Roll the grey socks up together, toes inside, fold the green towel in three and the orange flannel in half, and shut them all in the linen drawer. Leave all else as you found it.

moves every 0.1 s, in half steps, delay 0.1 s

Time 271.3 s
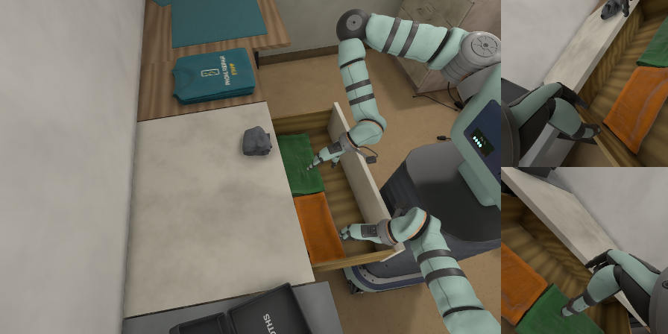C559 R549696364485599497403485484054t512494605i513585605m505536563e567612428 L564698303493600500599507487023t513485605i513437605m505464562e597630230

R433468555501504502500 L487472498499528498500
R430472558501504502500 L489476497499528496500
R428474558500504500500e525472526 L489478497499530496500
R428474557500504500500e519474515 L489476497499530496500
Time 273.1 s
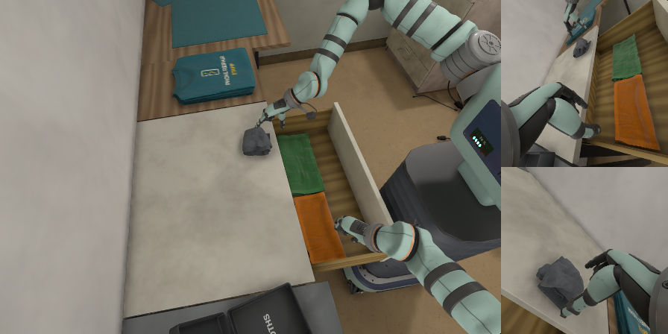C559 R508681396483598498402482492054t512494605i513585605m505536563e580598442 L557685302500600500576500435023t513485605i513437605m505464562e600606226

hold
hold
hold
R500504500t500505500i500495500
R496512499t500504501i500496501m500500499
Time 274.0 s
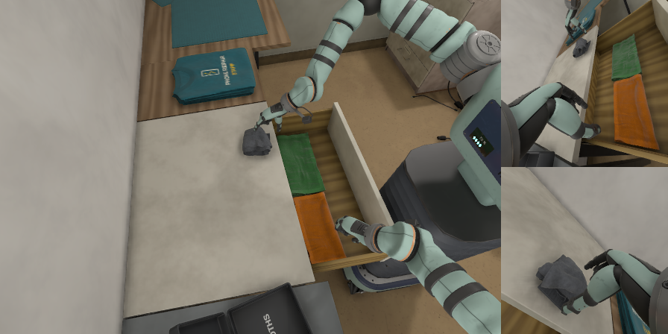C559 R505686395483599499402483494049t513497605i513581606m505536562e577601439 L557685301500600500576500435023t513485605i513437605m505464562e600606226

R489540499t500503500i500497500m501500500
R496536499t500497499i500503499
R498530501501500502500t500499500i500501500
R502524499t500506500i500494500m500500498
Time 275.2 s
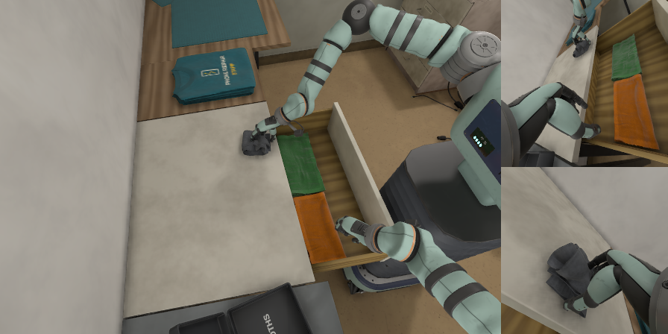C559 R500700395482598499402482495040t513503605i513574606m505536562e572612435 L557685301500600500576501435023t513485605i513437605m505464562e600606226

R494500500t501512499i501487499m500500497
R494500500t501510498i501487498m500500497
R496500499t501509498i501487498
R496502499t500506499m500500498
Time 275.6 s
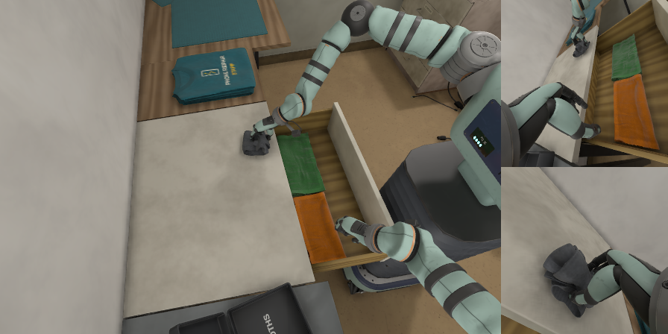C559 R498700395482598499402482495020t513517604i513564605m505536558e571612434 L557685301500600500576501435023t513485605i513437605m505464562e600606226

Rt499501500i500496500m500500501
R500502500t499498500i499500500m500500504
R500502500t499496501i499503501m500500505
R500504500t500496501m500500505
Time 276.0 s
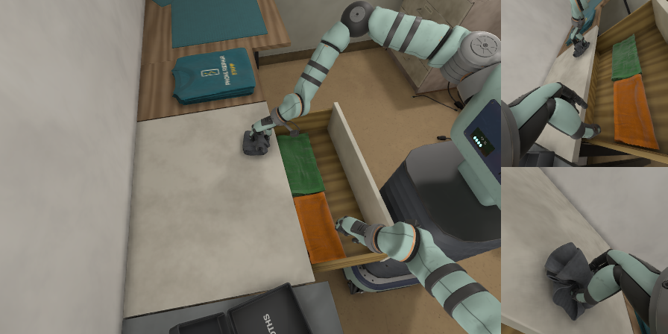C559 R497700395482598499402482495015t513520604i513559605m505536558e571612434 L557685301500600500576501435023t513485605i513437605m505464562e600606226

Rt499497501i500503501m500500502
Rt500498500m500500501
Rt500503500i500499500
Rt500507499i500495499
R500504500t501512498i501490498m500500498
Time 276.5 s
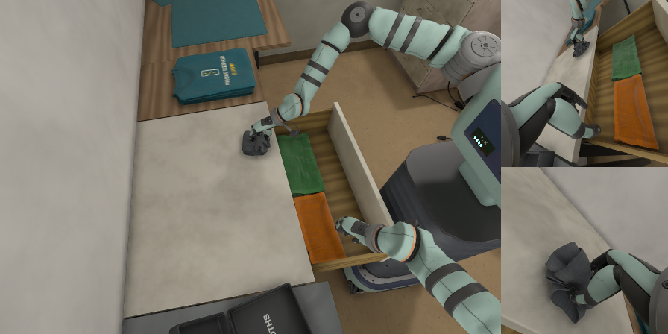C559 R497700395482598499402482495020t513516605i513560605m505536562e570612433 L557685301500600500576501435023t513485605i513437605m505464562e600606226

Rt501514497i502487497m500500497
Rt501512497
R503504501t501510498i502488498m500500497e495498491
Rm500500497
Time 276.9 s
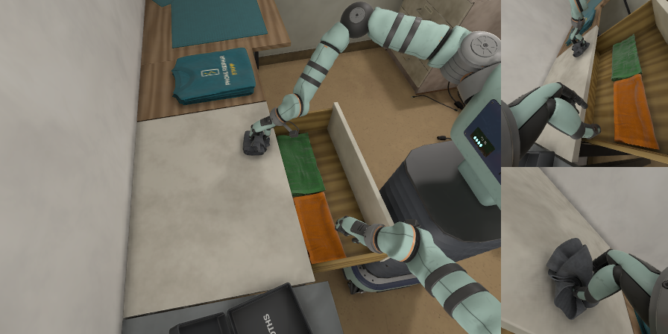C559 R496700395482598499402482495007t513527603i513556604m505536559e570612433 L557685301500600500576501435023t513485605i513437605m505464562e600606226

R500506500i501489497
Rt500507498i501488497m500500497
Rt500508498i501488497
R501508502m500500498
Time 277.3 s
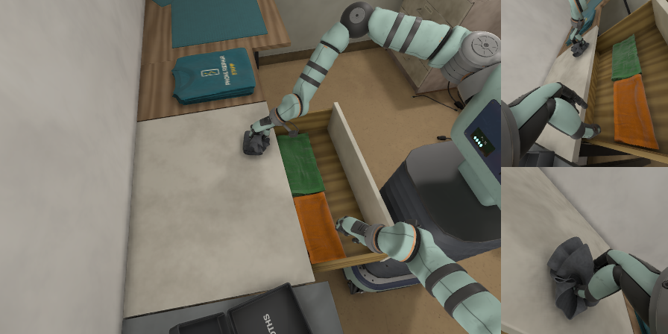C559 R496700395482598499402482495004t513528603i513554604m506536556e570612432 L557685301500600500576501435023t513485605i513437605m505464562e600606226

Ri502488497m500501498
Rt501508498
R503508501i502488496
Rt501509497m500501499
Ri502487496
hold
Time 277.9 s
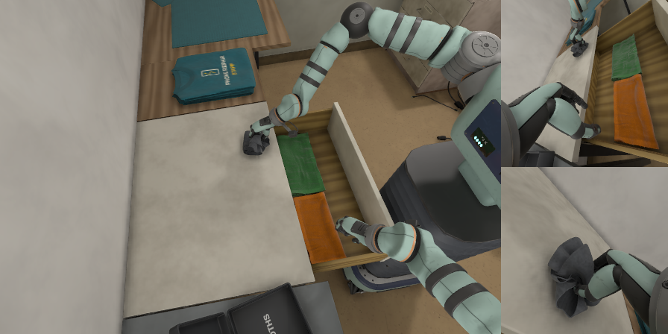C559 R496700395482598499402482495004t513529603i513553605m506538553e570612432 L557685301500600500576501435023t513485605i513437605m505464562e600606226

R503508501
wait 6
R503500501
R503488501
R503472501
R504454501
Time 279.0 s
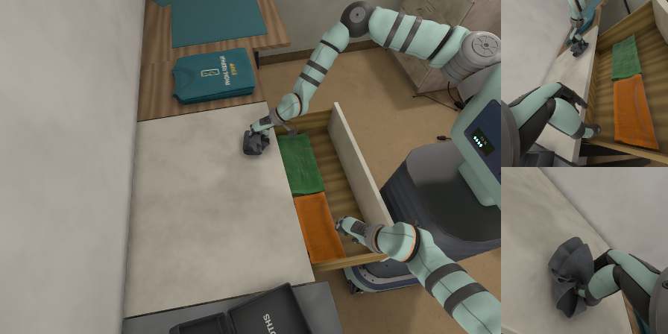C559 R496699395482598499402482495003t513529603i513552604m506538553e570611432 L557685301500600500576501435023t513485605i513437605m505464562e600606226

R512436498
R522426497e515446508
R535424497
R543426497
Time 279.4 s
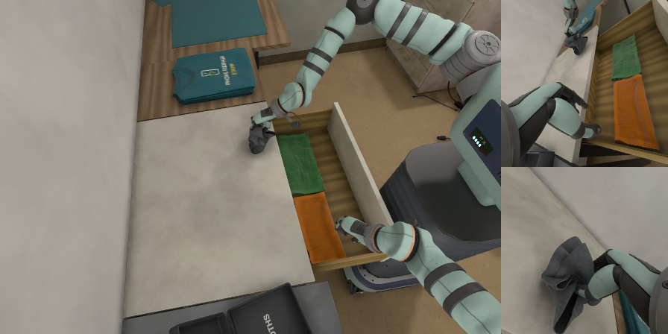C559 R498687395482598499402482495003t513529603i513551604m506538553e573601435 L557685301500600500576500435023t513485605i513437605m505464562e600606225

R543434497e532474530
R541444496
R530460497
R520474498
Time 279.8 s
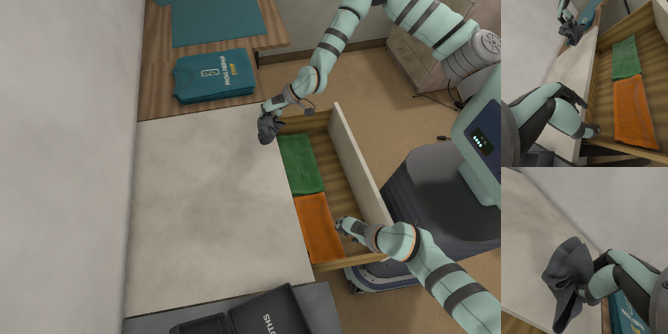C559 R507673394482598499402482495003t513529603i513551604m506538553e581594442 L557685301500600500576501435023t513485605i513437605m505464562e600606226

R510486499
hold
hold
hold
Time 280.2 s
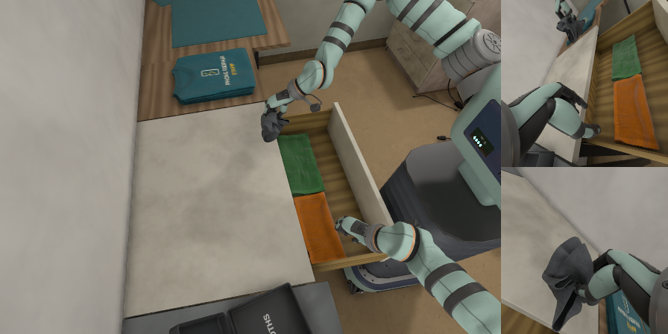C559 R509670394482598499402482495003t513529603i513551604m506538553e583592443 L557685301500600500576500435023t513485605i513437605m505464562e600606226

hold
hold
hold
hold
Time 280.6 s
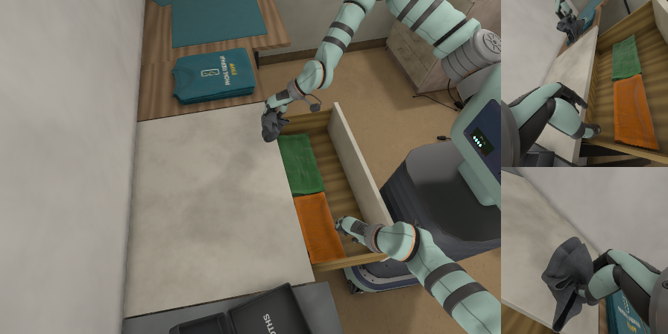C559 R509670394483598499402483495003t513529603i513551604m506538553e583592443 L557685301500600500576500435023t513485605i513437605m505464562e600606226

hold
hold
hold
hold
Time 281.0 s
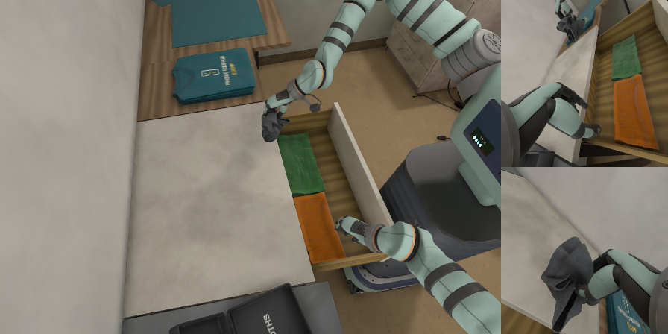C559 R509670394483598499402483495003t513529603i513551604m506538553e583592443 L557685301500600500576500435023t513485605i513437605m505464562e600606226

hold
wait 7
R512498492
R523500480499498498500
R537504465501496497500
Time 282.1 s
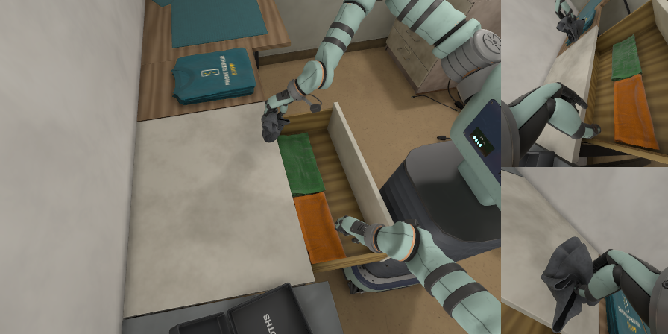C559 R510670394483598499402483495003t513529603i513551604m506538553e583592443 L557685301500600500576500435023t513485605i513437605m505464562e600606226

R551508455501494497500
R564512444501494496500e484500482
R572514435500492494500e479496473
R574514430500492494500
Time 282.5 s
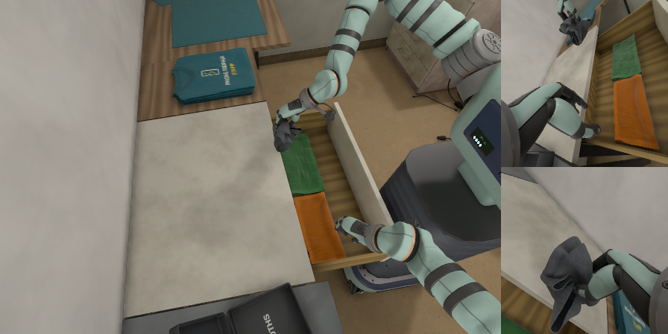C559 R520672384485599499401485491003t513529603i513551604m506538553e582592441 L557685301500600500576500435023t513485605i513437605m505464562e600606226

R575518432500492494500
R572524437499492492500
R568534445501494489500
R563548455501496489500e460522448
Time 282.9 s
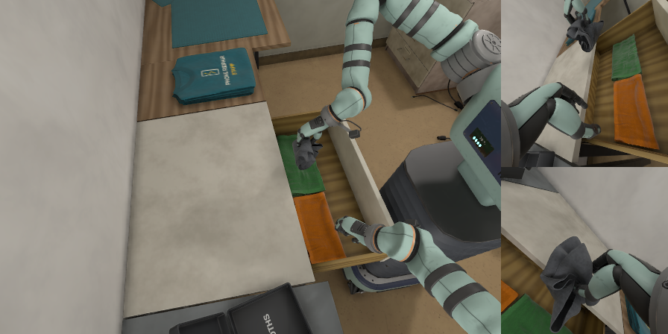C559 R536677369490599499402490485003t513529603i513551604m506538553e575593434 L557685301500600500576501435023t513485605i513437605m505464562e600606226

R562560464503498489500t501509497
R557570469502498487500
R555578474501500485500
R553580477501500485500
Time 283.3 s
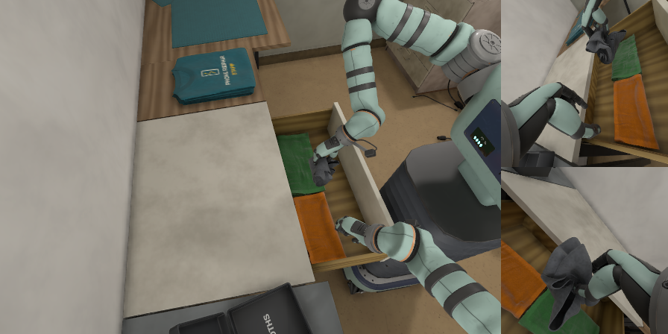C559 R550691361499600500401499483003t513529603i513551604m506538553e567601423 L557685301500600500576501435023t513485605i513437605m505464562e600606226

R553580477502500487500e475564453
R550578480502500487500e481564454
R545574484502500487500e489564466
R536572488502500487500e496562474
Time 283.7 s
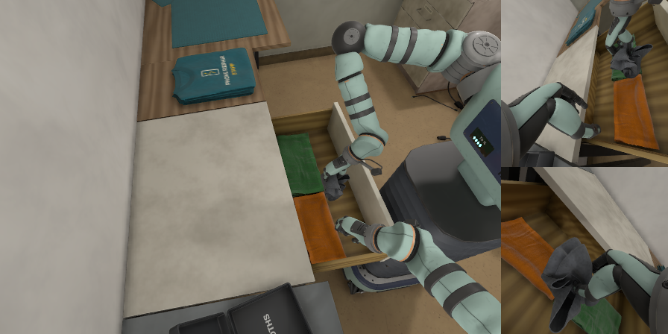C559 R562709356510599502402510484003t513529603i513551604m506538553e561616413 L557685301500600500576500435023t513485605i513437605m505464562e600606226

R530570495500500487500e500556481
R525566500501500489500
R522562503501500489500
R521558506503500489500
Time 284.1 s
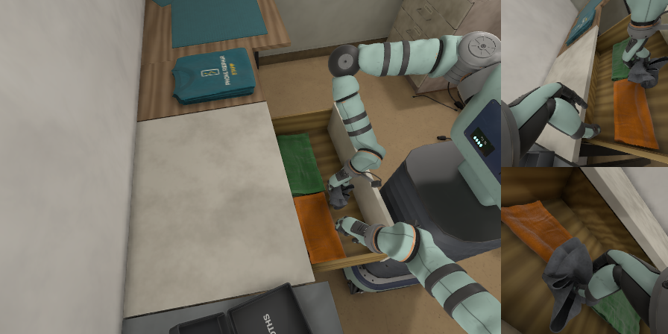C559 R569726354519598504403520484003t513529603i513551604m506538553e561629408 L557685301500600500576501435023t513485605i513437605m505464562e600606226

R523552505503500489500
R525546505500500487500e505530490
R527540504500500487500
R525532505503500489500
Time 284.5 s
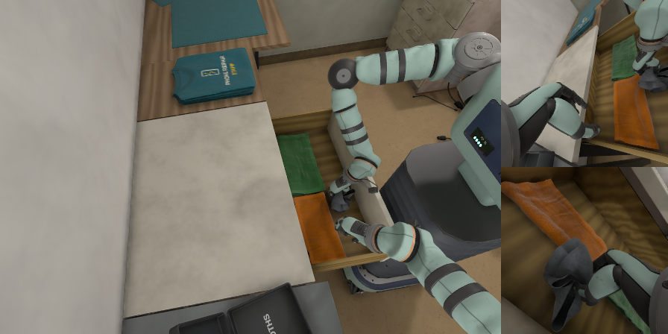C559 R574738355529596505406529484003t513529603i513551604m506538553e563638406 L557685301500600500576501435023t513485605i513437605m505464562e600606226

R522526503501500491500
R518518503502500493500
R511508503500500494500
R507504502
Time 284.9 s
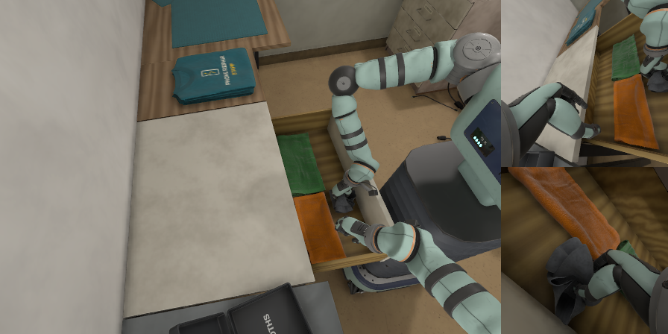C559 R579744356535593506408536485003t513528603i513550604m506538553e564642405 L557685301500600500576501435023t513485605i513437605m505464562e600606226

hold
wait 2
Rt500502500i500499500m500500502
Rt499486501i499515502m500499503
R503498503t500476501i499526502m500499508
